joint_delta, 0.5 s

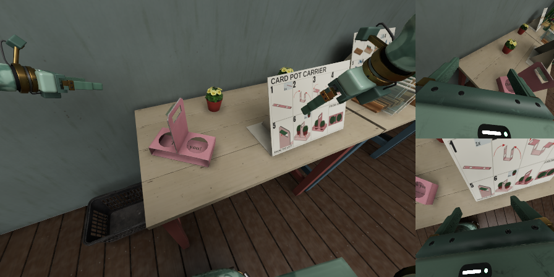R joints 104 86 -70 126 -128 107 -4, 452 -396 1061, 45 -1 -89, 13 -99 8, 110. L joints 92 51 -70 70 -75 55 -51, 712 276 1057, 60 -66 -45, -69 -71 12, 110. Torso joints 256. Base. Head -11 47. Camera 179 -16 1290, 67 -14 -73, -20 -98 0

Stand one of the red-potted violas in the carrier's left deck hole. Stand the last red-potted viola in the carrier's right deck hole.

R500500500499500499500500 L500499500499500500500500 B508463507
